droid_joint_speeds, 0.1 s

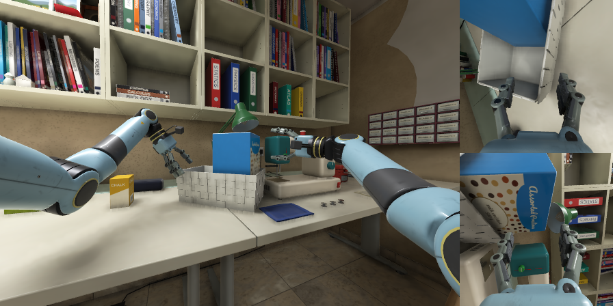R joints 69 -15 56 70 -55 25, 772 106 238, 46 89 9, -4 -8 100, 82. L joints 68 38 70 -121 104 -88, 673 443 143, 46 -41 -79, -89 -14 -44, 78. Torso joints 197. Head 23 1. Camera 171 35 217, 92 39 -2, 39 -92 0

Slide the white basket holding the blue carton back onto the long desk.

[-0.06, 0.02, -0.13, 0.09, 0.03, -0.14, 0.21, -0.19, -0.04, -0.03, -0.03, -0.14, -0.06, 0.25, 0.063, 0.00, 0.00]
